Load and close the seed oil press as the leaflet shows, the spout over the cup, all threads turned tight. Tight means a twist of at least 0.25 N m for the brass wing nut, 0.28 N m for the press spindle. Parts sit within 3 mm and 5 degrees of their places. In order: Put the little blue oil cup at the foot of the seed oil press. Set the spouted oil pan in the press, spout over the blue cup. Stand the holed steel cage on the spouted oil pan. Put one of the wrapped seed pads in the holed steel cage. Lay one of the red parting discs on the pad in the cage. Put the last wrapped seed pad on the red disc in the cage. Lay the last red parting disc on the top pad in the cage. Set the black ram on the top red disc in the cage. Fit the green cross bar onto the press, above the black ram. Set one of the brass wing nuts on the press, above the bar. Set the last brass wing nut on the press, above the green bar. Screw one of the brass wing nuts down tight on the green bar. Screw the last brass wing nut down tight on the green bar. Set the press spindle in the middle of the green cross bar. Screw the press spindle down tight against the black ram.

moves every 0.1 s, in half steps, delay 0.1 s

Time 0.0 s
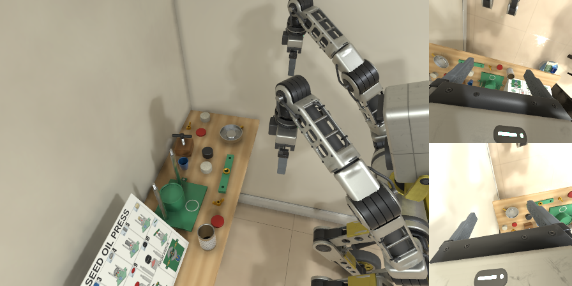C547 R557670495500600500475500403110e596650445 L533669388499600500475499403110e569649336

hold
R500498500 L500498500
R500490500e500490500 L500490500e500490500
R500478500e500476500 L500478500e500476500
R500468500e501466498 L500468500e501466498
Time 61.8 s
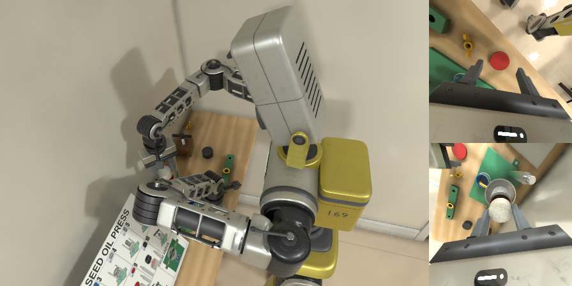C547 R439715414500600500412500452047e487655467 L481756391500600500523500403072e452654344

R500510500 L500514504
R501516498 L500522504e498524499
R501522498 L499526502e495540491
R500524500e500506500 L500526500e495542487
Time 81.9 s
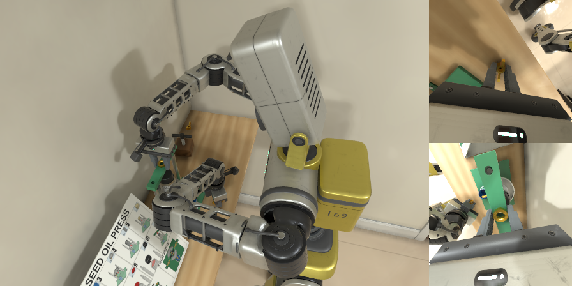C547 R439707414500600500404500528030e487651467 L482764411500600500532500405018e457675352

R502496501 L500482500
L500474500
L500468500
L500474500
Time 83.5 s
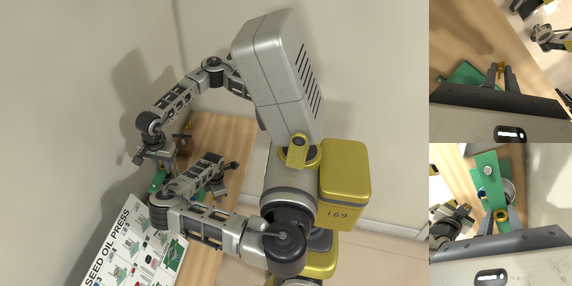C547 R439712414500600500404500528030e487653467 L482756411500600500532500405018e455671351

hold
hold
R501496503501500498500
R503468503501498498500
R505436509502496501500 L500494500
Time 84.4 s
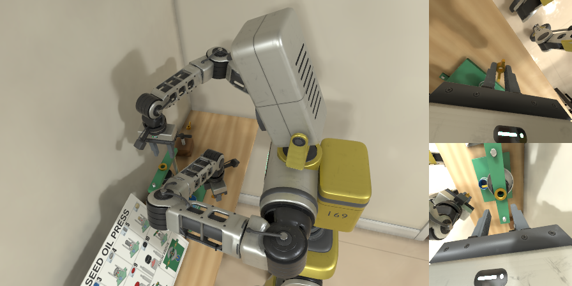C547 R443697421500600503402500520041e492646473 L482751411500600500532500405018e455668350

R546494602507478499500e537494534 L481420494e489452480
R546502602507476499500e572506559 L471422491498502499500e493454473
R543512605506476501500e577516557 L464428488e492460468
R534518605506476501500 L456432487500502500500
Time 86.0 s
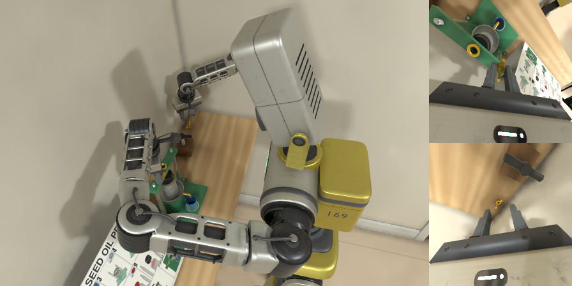C547 R452734503489597520413500450041e528663498 L437701397500600500524500403018e449643325

R484574554505482504500 L486510496
R488562536503488503500
R493536516501494503500
R497510503
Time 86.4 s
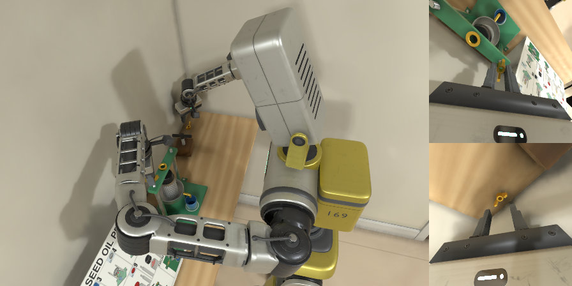C547 R449750516484596521421500439041e524668496 L433702396500600500523500403018e449644325

hold
hold
R497514501500510500500 L500504500
R497530501500518500500 L500510500
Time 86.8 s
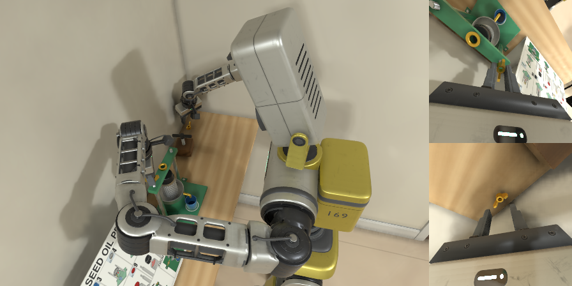C547 R449751517483596521421500438041e523669496 L433702396500600500523500403018e449644325

R498540499500516500500 L500516500
R498542499 L500516500
R499536502 L500514500
R500528500 L500512500
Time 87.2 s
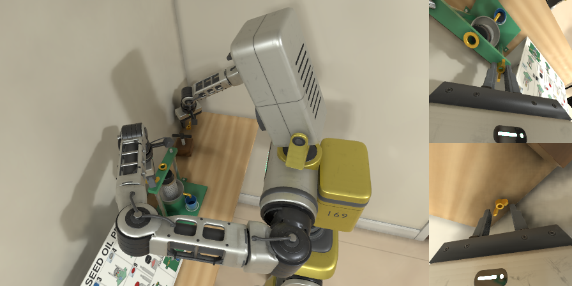C547 R448759517485596523416500446041e520673493 L433705396500600500523500403018e449646325

R500516500500502500500 L500510500
R498508499
hold
hold
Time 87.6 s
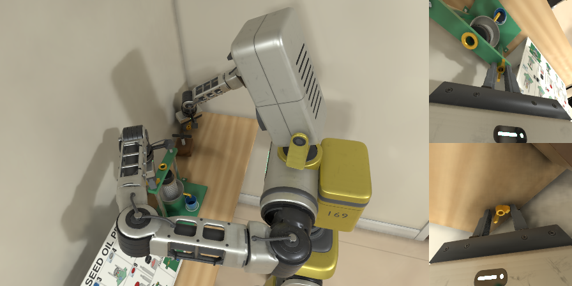C547 R448764517485596523415500447041e518675492 L433706396500600500523500403018e448647325

R500500500500500500460
hold
hold
hold
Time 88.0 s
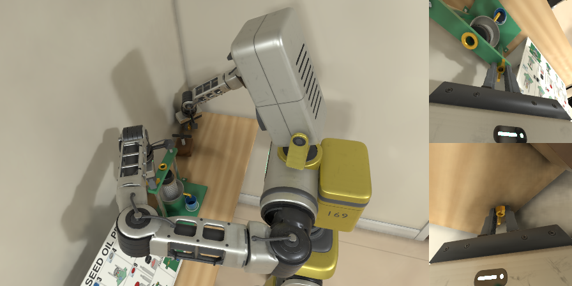C547 R448764517485596523415500447019e518675492 L433706396500600500523500403018e448647325

R499498502
R500490500
R500482500
R500474500
R500470500
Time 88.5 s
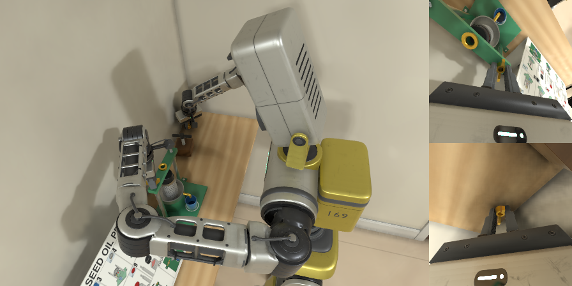C547 R448762517485596523415500447019e519674493 L433706396500600500523500403018e448647325

R500476500
R499484502
hold
hold
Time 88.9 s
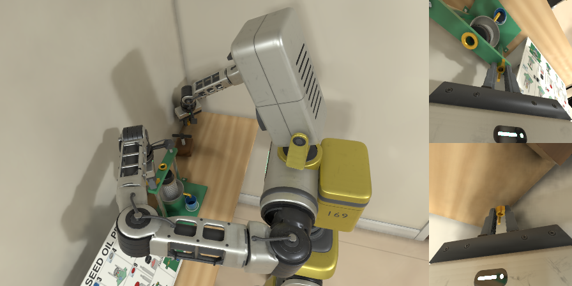C547 R448756517485596523415500447019e520672494 L433706396500600500523500403018e448647325

R500500500
hold
L500504500500508500500
L499504502500544500500
L499504502500584500500e499506502
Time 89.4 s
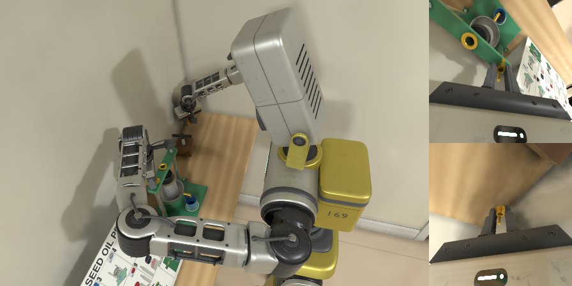C547 R448756517485596523415500447019e520671494 L433706396500600500521500402018e448647325

L499504502502600501500
L499504502502604501500
L499504502502604501500e499508497
L499504502500604500500
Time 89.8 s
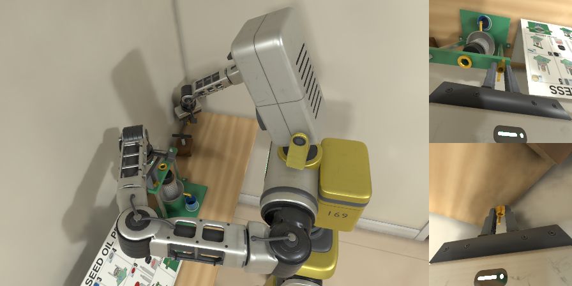C547 R448756517485596523415500447019e520671494 L434706396500600500454500411018e448649325

L499504502500604500500
L499504502502598501514e499504502
L499504502502562501500
hold
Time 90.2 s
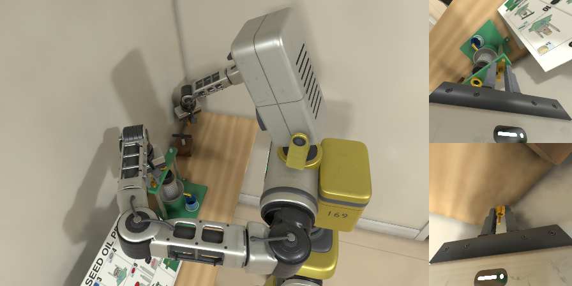C547 R448756517485596523415500447019e520672494 L434706396500600500405500468026e448650325

hold
L501496498
L500474500
L496456500
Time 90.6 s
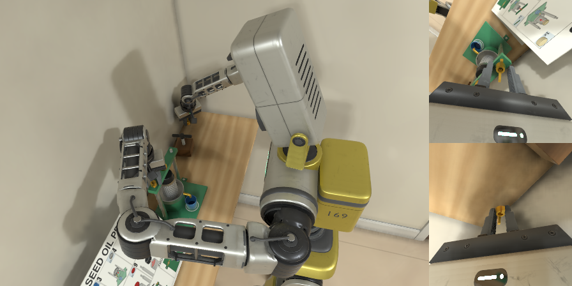C547 R448756517485596523415500447019e520672494 L434707396500600500403500477032e448650325

L474466495
L454490490500500500468
L466500493
L488502497
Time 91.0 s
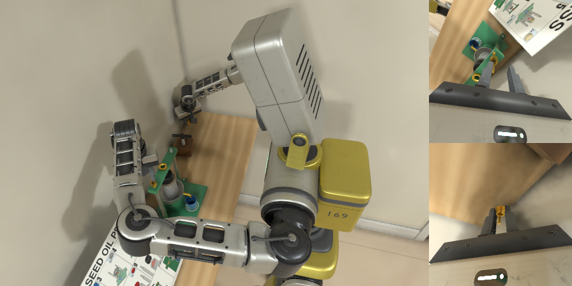C547 R448756517485596523415500447019e521672494 L428700395500600500403500477028e448648326

hold
L500504500
L500518500
L502532505
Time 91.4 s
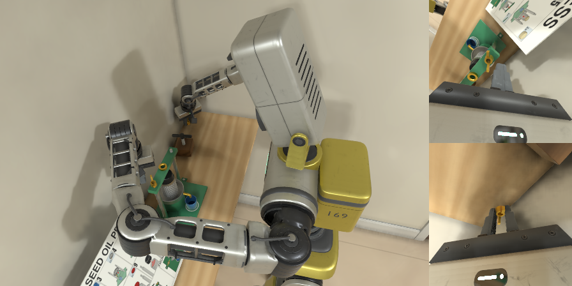C547 R448756517485596523415500447019e521672494 L427701395500600500403500477000e448648326

L509526528500490500500
L519508550500480500500
L542500543498478499500e507492534
L561500516500478500500e502488501
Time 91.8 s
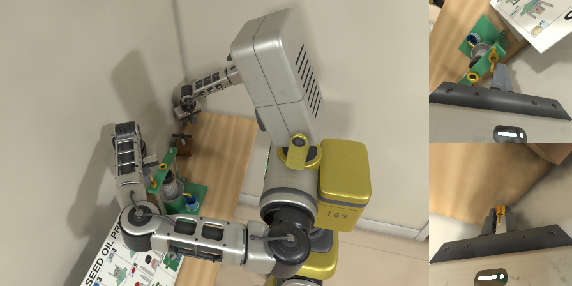C547 R448756517485596523415500447019e520672494 L429705401500600500405500470000e449651331

L562500484500478500500e497492468
L547498455500476500500e494492449
L515498439501476498500e496490437
L485500436501476498500e497498439
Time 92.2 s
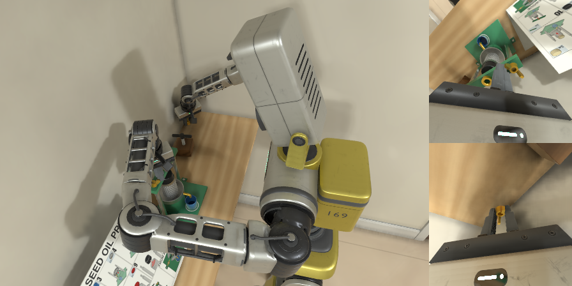C547 R448756517485596523415500447019e520672494 L440705398499600500412499453000e448648326

L454500455498476499500
L437502480498478499500
L437502513498478499500
L452500544500476500500
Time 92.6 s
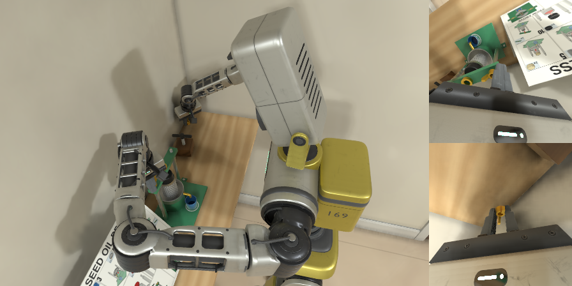C547 R448756517485596523415500447019e520671494 L433705389500600500421500438000e448649318

L483498562500476500500
L517500565500478500500
L547500546501478503500e507490529
L563500520501476503500
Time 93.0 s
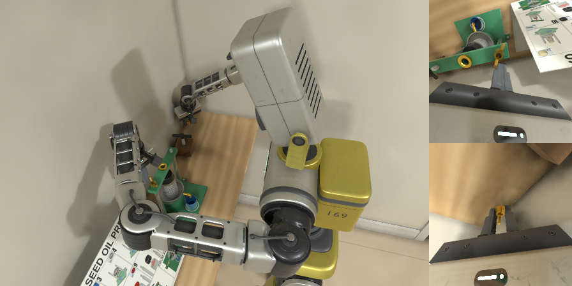C547 R448756517485596523415500447019e520671494 L428705400501600500434500425000e449650331

L560498483500476500500
L547498455501478498500
L516500439501478498500
L485500436500476500500
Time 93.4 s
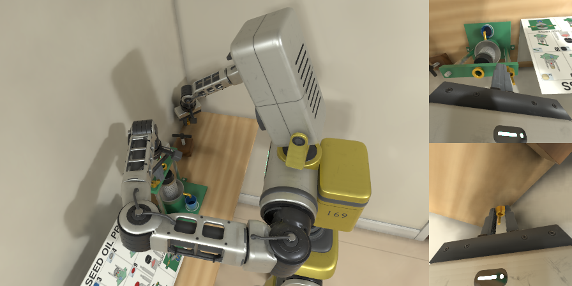C547 R448756517485596523415500447019e520672494 L440705398500600500448500415000e448647326

L455500453498476499500
L437500480498478499500e501498494
L438502516498478499500e500498533
L451500546500476500500
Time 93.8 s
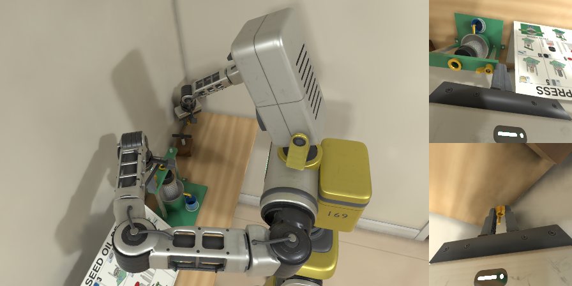C547 R448756517485596523415500447019e520671494 L433705389500600500464500407000e448648318

L484500561500476500500
L517500565499478502500
L545500547501478503500
R500500500 L563500520502476501500
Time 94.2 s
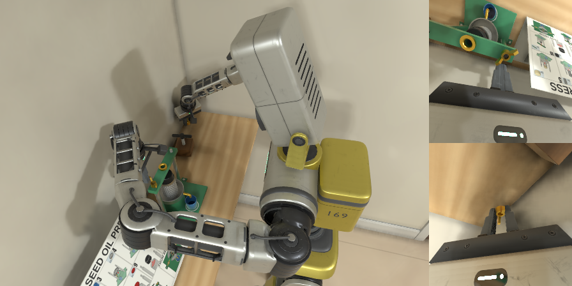C547 R448756517485596523415500447019e520671494 L428705400500600499481500402000e449648331

L558500482500476500500
L542498460501480498500e497482453
L521500468501488498500e499488464
L508500486
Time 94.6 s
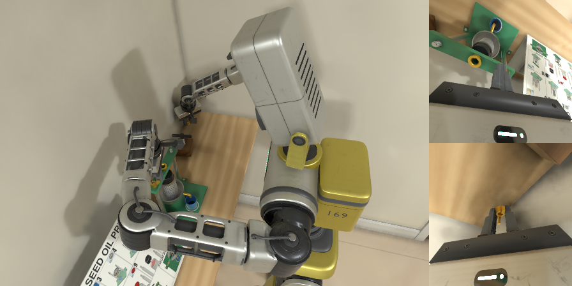C547 R448756517485596523415500447019e520672494 L440705399500600500498500400000e449646327

hold
hold
L491500472500490500500
L482500448500480500500
